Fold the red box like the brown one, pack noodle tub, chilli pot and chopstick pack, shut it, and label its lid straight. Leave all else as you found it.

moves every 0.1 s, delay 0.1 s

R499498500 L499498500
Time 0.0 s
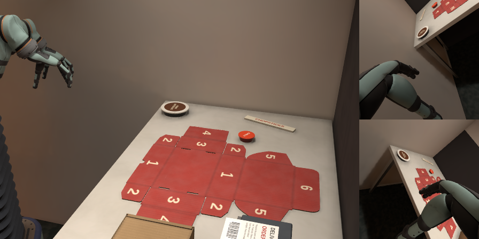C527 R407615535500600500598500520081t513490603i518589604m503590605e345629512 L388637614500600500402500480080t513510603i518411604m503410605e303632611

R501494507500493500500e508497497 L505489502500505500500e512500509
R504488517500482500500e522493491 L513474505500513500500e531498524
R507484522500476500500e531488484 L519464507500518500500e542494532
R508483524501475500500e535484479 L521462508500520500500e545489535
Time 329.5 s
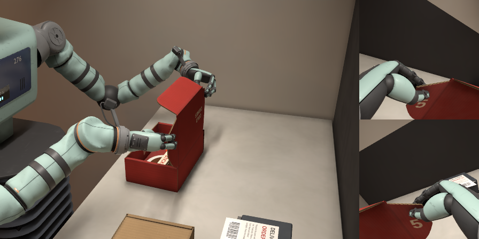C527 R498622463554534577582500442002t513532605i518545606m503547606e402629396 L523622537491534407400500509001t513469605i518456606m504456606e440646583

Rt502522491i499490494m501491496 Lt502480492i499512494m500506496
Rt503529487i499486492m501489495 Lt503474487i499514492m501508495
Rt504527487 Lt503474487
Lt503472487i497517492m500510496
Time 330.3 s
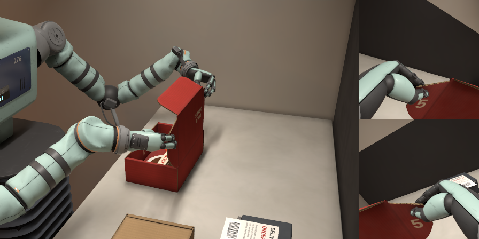C527 R498622463554534577582500442000t512535604i517544605m503546606e402629396 L523622537491534407400500509000t513468604i517458605m507458605e440646583

hold
R498499500500502500500 L498498500500498500500
R493500503500514500500e501519519 L496499499500487500500
R488500505500526500500 L494499498500475500500e477521480
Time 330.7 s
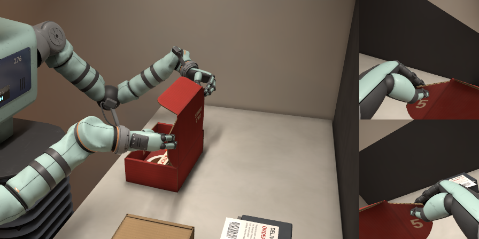C527 R497622464561534572576500435000t513535604i517544605m503546606e402633399 L523622537500535406400500500000t513468605i517459605m507458605e437648582

R487500507500527500500e501540554 L489499499500473500500t504473486i498516492m497511494e474522475
R489500509500524500500e500535557 L486499498500477500500e476519474
R490500510500521500500e501525552 L485499497500481500500e478515475
R489501512500518500500e501517546 L485499496500483500500e479512480
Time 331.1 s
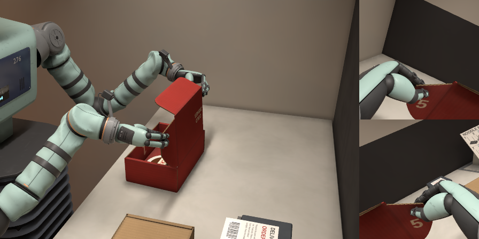C527 R493622466581534548551499414000t512536604i517545605m503547606e402648422 L519623537530535411405500468000t513467604i519458605m506456606e426656571

R489501514501516501500t504524488m501487493e500512543 L484499495500484499500e480509487
R490501516501514501500 L483500493500486499500e481507490
R492502517500512500500 L483500491500488500500t505475487m498513492e483506491
R493502517500511500500 L484500490500490500500e485505492
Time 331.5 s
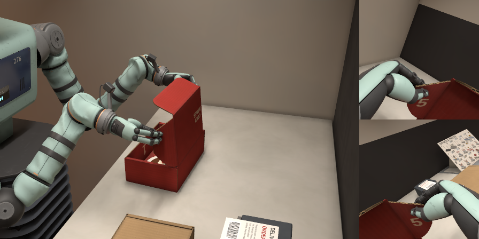C527 R489623471590534528530500405000t512536604i517545605m503546606e402652438 L513623536550535421416500446000t513467604i519458606m506456606e417660566

R494503517500510500500 L485501489500492500500e486504494
R495503517500508500500e503498523 L485502487500493500500e487503496
R496504518501505500500e506496516 L486502486500495500500t504473487m499511494e489502499
R497505518501504500500e506496512 L487503485500497500500e491502503
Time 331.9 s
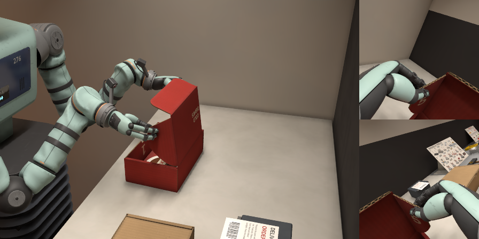C527 R487624477593534515516499401000t514535604i517545605m503545605e403651449 L507624533561535429424501435000t514468604i519457606m505457605e411662565

R495508516e500500510 L486507488e489501511
R491512514e491505508 L485511492499501501500e486501518
R489515511501497501500t500523488e487507504 L485515494499499501500t501475488i496521490m499516491e484500517
R490517510501496501500t502524487m501487493e486508499 L486517496500496501500e482501512
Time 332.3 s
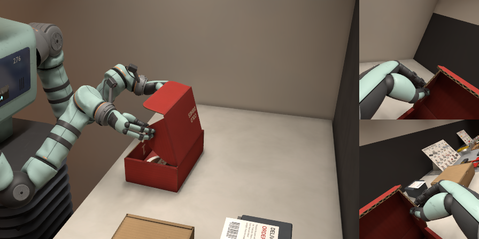C527 R482628482594533510511499401000t514536604i517549606m503548607e400653452 L500629532566534433429501430000t516467604i519454607m505454607e404662570

R491518507501494501500e486508494 L488517497500494501500e482501506
R492519505501493502500 L489518497500492501500m502511494e483501502
R493519504501492502500e485507489 L490518498500491502500e486500501
R493518503501493501500e482508491 L492518500500490502500e488500500
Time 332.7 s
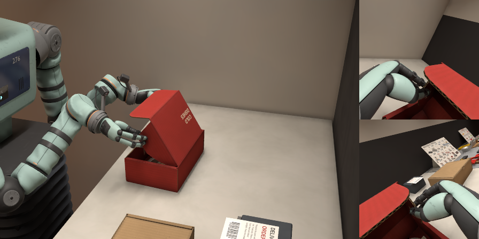C527 R478636484593534516517499402000t514535604i517548606m501547606e393657450 L496636533575534444440500420000t517467604i520455606m506457606e396663571

R493518502e481507495 L493517501500488501500t499474487i496521490m498512493e490500497
R494516502e482507499 L494516501500488501500e493501494
R496510501501497501500m503489495e489504499 L496510500500493501500e497501496
hold
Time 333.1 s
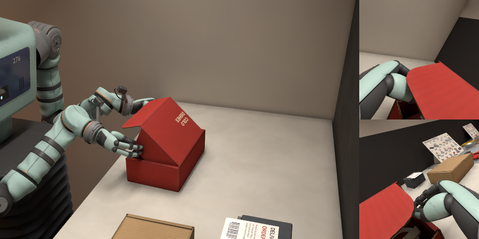C527 R475642484592534518520499402000t513534604i517548605m502547606e387659449 L494642534583534456454500411000t516467604i518457606m506458605e393663569

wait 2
Rt501520491i500486494m500491496
Rt500507498i500495499m499497499
Rt500499500i499500500m500501500
Rt500499500i499501500
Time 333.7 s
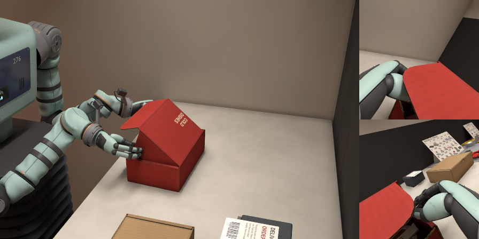C527 R475643484592534519520499402002t514533605i518548606m504548606e386659449 L494642534584534457454500411000t516467604i518457606m505458605e393663569

Rt500499500i499501500m500502500
Rt500498500i500502500m500503500
Rt500494499i500505499m500506499
Rt499488499i500511498m500510499
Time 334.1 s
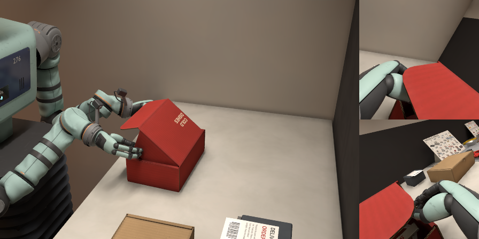C527 R475643485592534520522500402010t514530604i517552606m504552606e386659449 L494642534584534457454500411000t515467604i518457606m505458605e393663569

Rt499484500i500517498m499514499
Rt499482501i500517500m499516500 Lt499474487m499510494
Rt499482501i500516501m499517500
Rt499482500i500515501m500517500
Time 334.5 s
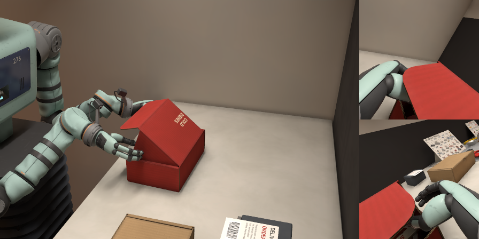C527 R475643485592534521522500402043t513513605i517570605m504567605e386659449 L494642534584534457454500411000t515467604i518457606m503458605e393663569

Rt500482499i500513500m500517500 Lm501508496
Rt500485498i500510499m500514500
Ri500507498
Ri500504499
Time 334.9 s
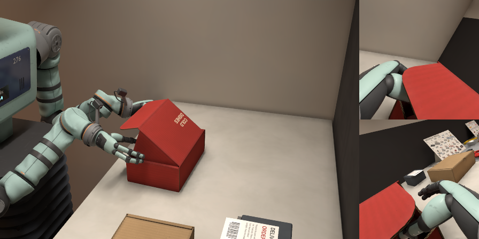C527 R475643485592534521522500402081t513492604i517586605m503588606e386659449 L494642534584534457454500411000t514467604i518457606m501459605e393663569

hold
hold
R497498499500499500500
R490496499500495500500
R482493497500489500500 Lt499474487
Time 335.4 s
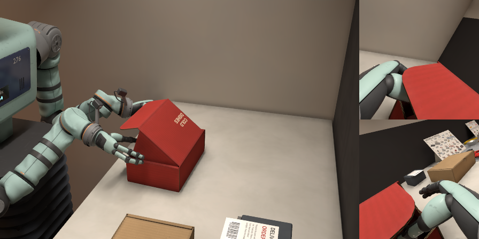C527 R474642485591535522524500403081t513490603i517589604m503589606e385660447 L494642534584534457454500411000t514467604i518457606m501459605e393663569

R482491492500485500500
R486491486500484500500
R490491481501483499500e490495453
R494491477501481499500e486492452
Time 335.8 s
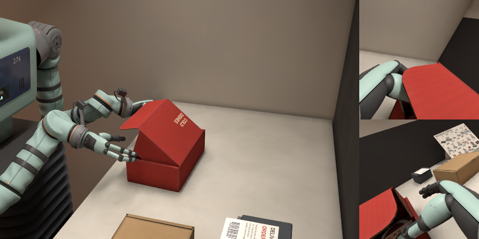C527 R467639481584535542545500411081t513490603i517589604m503589606e380659429 L494642534584534457454500411000t514467604i518457606m501459605e393663569

R496491475500481500500e486487450 Lt498475487m503509495
R497489475499481500500
R501480481497483501500
R505469490494485502500e526469462
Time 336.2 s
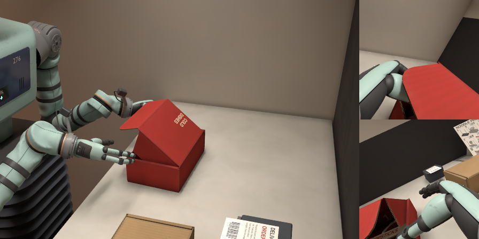C527 R465635471568535564569500428081t513489603i517589604m503590606e378650407 L494642534584534457454500411000t514467604i518457606m503458605e393663570

R508462498490486503500e540466471
R510461504488487504500e546464480
R511467507488487504500e544463486
R511474508488488504500e538463489
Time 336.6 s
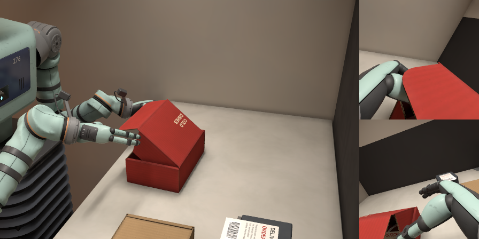C527 R469620471551549571583494444081t513489603i517589604m503590606e396634397 L494642534584534457454500411000t514467604i518457606m503458605e393663569

R511484509489489504500
R512493512491491503500
R512504516493494503500
R513512521495496503500
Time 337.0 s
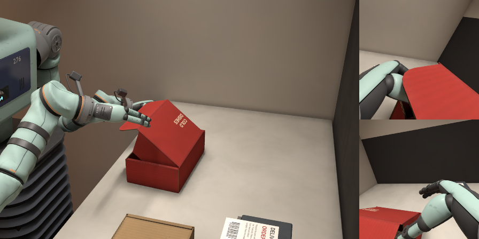C527 R475616477536564568591492459081t513489603i517589604m503590606e408625397 L494642534583534457454500411000t513467604i518457606m503458605e393663569

R513517525496496503500
R511519527496497503500
R509516526496497503500
R507513525497498503500
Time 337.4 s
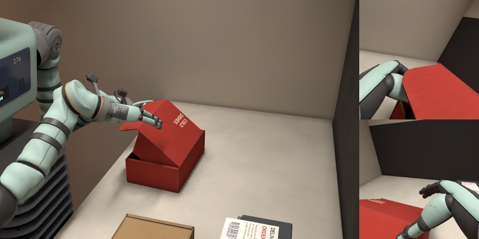C527 R481624488529570566594494465081t513489603i517589604m503590606e416626406 L494642534583534457454500411000t513467604i518457606m503458605e393663569

R505508522500499504500
R503505519502499506500
R502502518502500507500
R501501517502500507500
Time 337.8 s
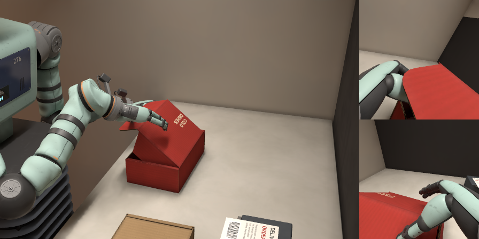C527 R483628497522571567594503466081t513489603i517589604m503590606e421627415 L494642534583534457454500411000t513467604i518457606m503458605e393663569

R500501517503500506500
R499500515503500506500e508496511
R498499508
R498499502500500501500
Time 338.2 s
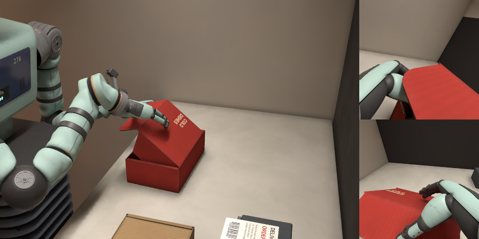C527 R483629503516570569593512466081t513489603i517589604m503590606e424626419 L494642534583534457454500411000t513467604i518457606m503458605e393663569

hold
hold
R498500499500500499500t500502501i500498501m500498500 Lt498480492i498514494m501507496
R497502499500500498500t500504502i500496502 Lt499493498i499505498m500503499
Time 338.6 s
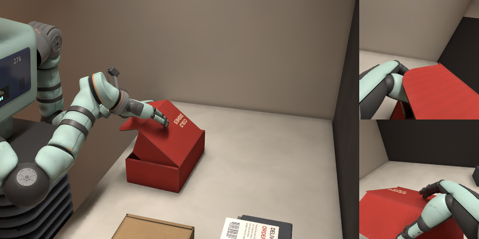C527 R483629503517570569593511466081t513490603i517589604m503589606e424626419 L494642534583534457454500411000t513468604i519457606m503458605e392663569

R496503499499500498500t500502501i500499501 Lt500501500i499500500m500499500
R496503499499500498500 L498499500500501500500i500499500m500499500
R497503500499501498500t500499500 L491496507500506500500t500501500i500498500m500498500
R496503500499501498500t499499500 L484492514500511500500t500502499i500498499m500498499
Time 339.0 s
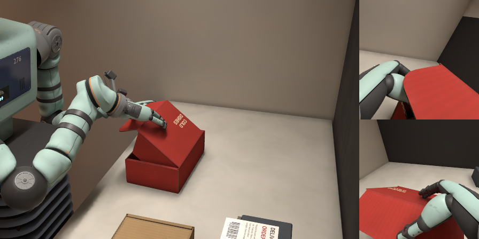C527 R482631503519571568594508466081t513491604i517586605m504588605e422628419 L492642535582535454451500413001t513470605i518456606m503456606e391662573

R496501501500500498500 L487489519500514500500t500505499i500491500m500493499
Ri500501500 L495490521500516500500t500510499i500486500m500488500e501482556
R500499500t499506502i500497501m499498500 L505491523500516500500t500512499i500486499m500487500e509475562
Rt500507502 L512491525500516500500t500508499e514467562
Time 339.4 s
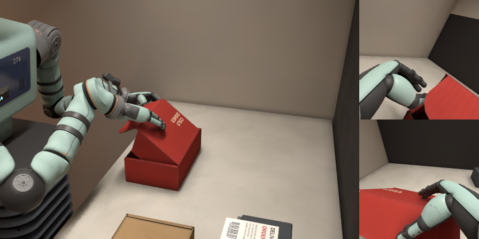C527 R481631503520570568594506466081t513491604i517585605m504588605e422628419 L490638544569534436432500427022t513480604i518445606m503445605e391654596

Rt500508502i500495501m500496500 L514491525500517500500t500501500
Rt500504501i500498500 L514490524500515500500t500497501
Rt499501500m500498500 L520491521500509499500
R498499499t499499500 L526493517
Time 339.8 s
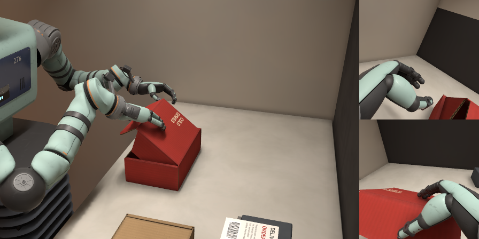C527 R481631503520570568594506466075t513496605i517581606m504586605e422628419 L498635554554534423418500443028t513481605i518441605m503441605e398637618

Ri500501500 L529494515
Rt499499500i500501500 L528495514
Ri500501500 L516496508e515491505
hold
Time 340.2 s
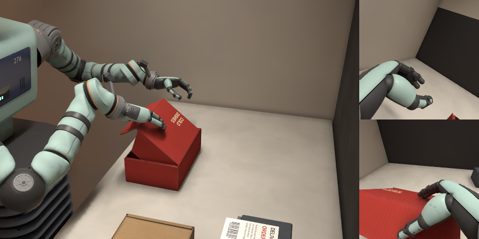C527 R481631503520570568594506466077t513495605i517583606m504586605e421628419 L509634559553534423418500443027t513481605i518441605m503441605e406632621

hold
L498498500
R498500500499500499500t500502500i500499500m499498500 L499498500
R496503502497498490500t500506501i500496500m499496500
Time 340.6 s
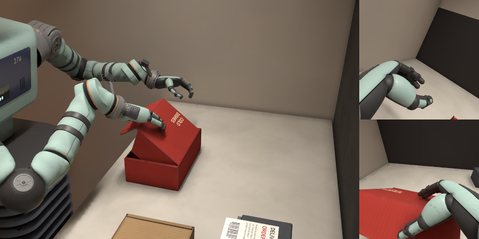C527 R481632503522571567594503466076t513496605i517582606m504587605e422628419 L509634560554534423418500443027t513481605i518441605m503441605e406632622

R494507504494496481500
R495507503494497482500m500495501
R497505501496499486500t499503500i500499500
R499505500497500487500i500499500m500496500
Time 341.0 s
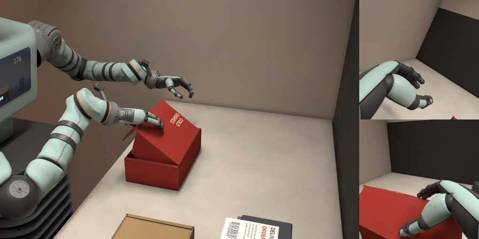C527 R480634504536569563593479470068t514500606i517579606m503583605e417633418 L509634559554534423418500443027t513481605i518441605m503441605e406632622

R500505499496500488500t498502500e495503496
R501504499496500488500t498503500i500498500
R501504499497500487500m500498500
R501504498497500487500t499504500i500498500
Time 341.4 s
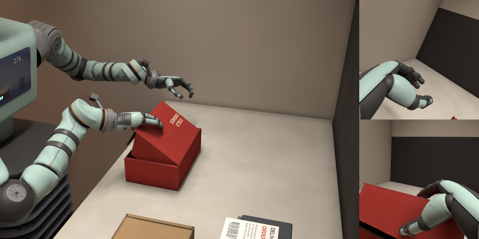C527 R481636504548565559588461472064t514502606i517577606m503580605e415635417 L509634560554534423418500443027t513481605i518441605m503441605e406632622

R501503498496500488500m500498500
R500503499497500491500t499503500i500498500
R499504500498500494500t499503500m500498500
R498507500498500493500i500498500e497503499
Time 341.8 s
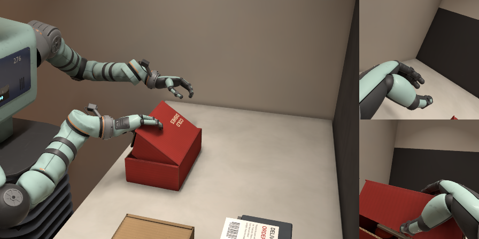C527 R481638504557560556581447474060t514504606i517575606m503579605e412637416 L509634559554534423418500443027t513481605i518441605m503441605e406632622

R497509500498500491500m500498500e495504499
R496510500498500491500t498503500i500498500e493506501
R496511500498500491500m500497501e493507501
R497507500498500494500
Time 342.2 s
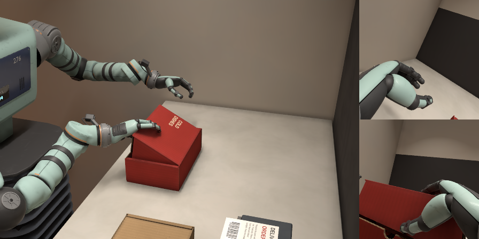C527 R480642504564555554574437476059t514505605i517574606m504579605e410639416 L509634560554534423418500443027t513481605i518441605m503441605e406632621

Rm500497500
Ri500497500
hold
Rt498501500i500498500m500497500
R500500500501500503500t499500500i500499500m500499500
R499500500502500506500t500499500i500501500m500501500
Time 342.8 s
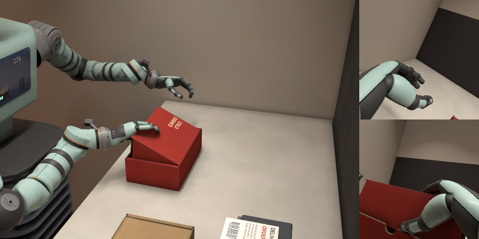C527 R480643504564555554574437477058t515506606i518575606m504579605e410640416 L509634559554534423418500443027t513481605i518441605m503441605e407632622

R498500500503500507500t500498500i500502500m500501500
R496500500503500508500t500497500i500502500m500501500
R496501501503500509500t500496500i500502500m499501500
R495502501503500510500i499502500m499501500
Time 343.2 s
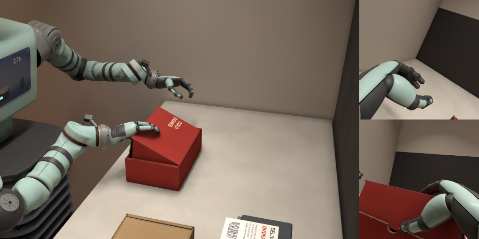C527 R479643505557560556581447474065t515504606i518579606m504584605e409640417 L509634559554534423418500443027t513481605i518441605m503441605e407632622

R494503501503500510500t500498500i499501501m499500501e502498501
R494503501503500511500m499498501
R495504501503500512500m499496501
R496505501504500513500i500499500m499495501
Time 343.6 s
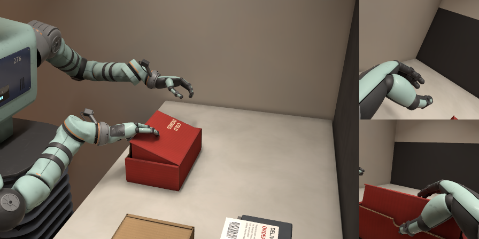C527 R476645506547565559588462472069t515502606i517580606m504587605e410640418 L509634559554534423418500443027t513481605i518441605m503441605e406632622

R497506500504500513500m499494501
R498506500503499511500m499493501
R498505500503499509500
R498504500502500507500m499493501
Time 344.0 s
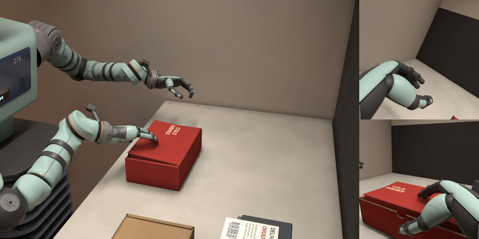C527 R475648506537569563593477471068t515502606i517580606m504586605e410640418 L509634559554534423418500443027t513481605i518441605m503441605e406632622

R499502499501500504500
R500498499m498494501
R503488499e508493499
R506476498e513488499
